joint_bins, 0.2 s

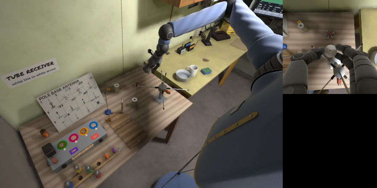R joints 102 59 -115 121 -71 -24 -103, 718 -393 1093, 35 -13 -93, -31 -95 1, 30, tips 0 -27 177, 15 26 178, -15 26 178. Torso joints 893. Base. Camera 269 427 1837, 35 -57 -74, -81 -58 6

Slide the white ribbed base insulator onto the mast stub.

138 146 129 148 122 132 119 27 128 128 128 128 128 128 128 128 128 132 128 128 128
